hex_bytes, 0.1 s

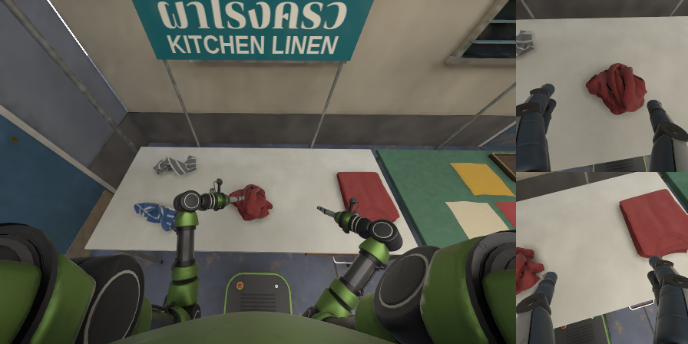R 348 716 294, 13 79 60, 98 0 -20, 126, tips 0 -75 146, 12 74 147, -12 74 147. L -145 717 376, 12 79 60, 98 0 -20, 126, tips 0 75 145, 12 -74 147, -12 -74 147. Base. Head 1 55. Camera 1769, 0 82 58, 100 0 0

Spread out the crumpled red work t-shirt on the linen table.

800800800800800800000800800800800800800800800800800800800800800800000800800800800800800800800800800800800800800
